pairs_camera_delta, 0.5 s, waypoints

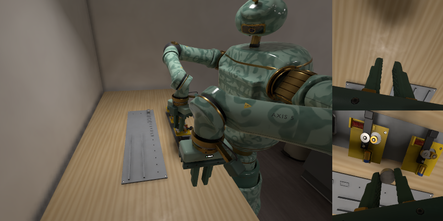R 56 74 697, -1 88 47, 62 38 -69, 23. L 88 181 406, -2 88 47, -99 7 -16, 18. Base. Camera 495, 1 -88 -47

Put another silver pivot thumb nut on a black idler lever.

R: position x=+41 y=+30 z=-48 rotation rx=-0.3 ry=-18.7 rz=-9.9 grip=-10 | L: position x=+0 y=+0 z=+0 | base forward=+0 left=+0 turn_left=+0.0
